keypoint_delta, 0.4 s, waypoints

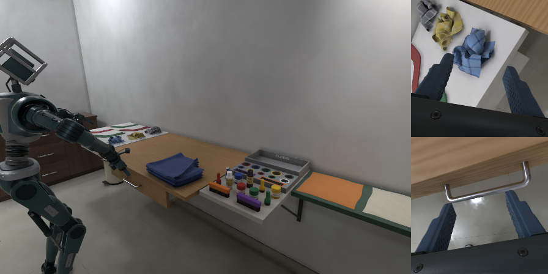R -497 569 1196, 18 84 51, 73 24 -64, 62. L -919 400 1659, 67 58 47, -19 74 -65, 62. Base. Camera 1403, 0 29 96, 100 1 0

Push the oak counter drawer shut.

R491461488488505498504507484 L500500500498509492502492507 B500500500
